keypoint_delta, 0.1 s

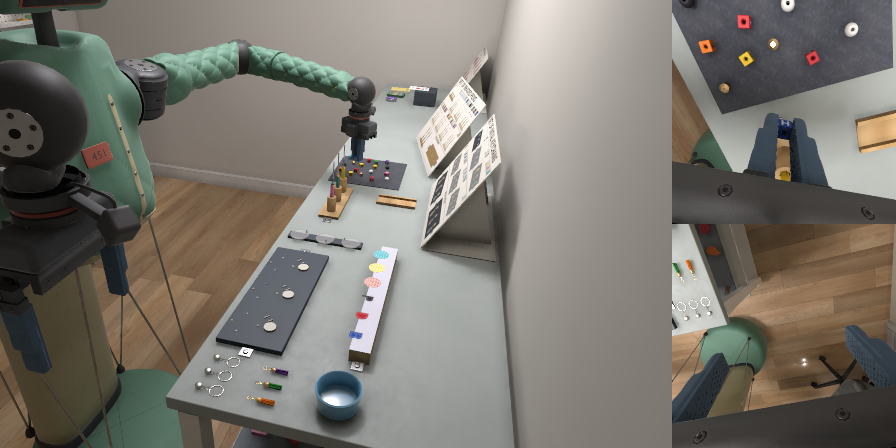R -244 335 387, 0 100 0, -23 0 -97, 110. L 94 567 1481, 1 100 0, 73 0 -68, 12. Base. Camera 1526, 2 48 87, 100 -4 0

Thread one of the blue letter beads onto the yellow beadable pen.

R500500500 L491471483488501496509501501 B500500500
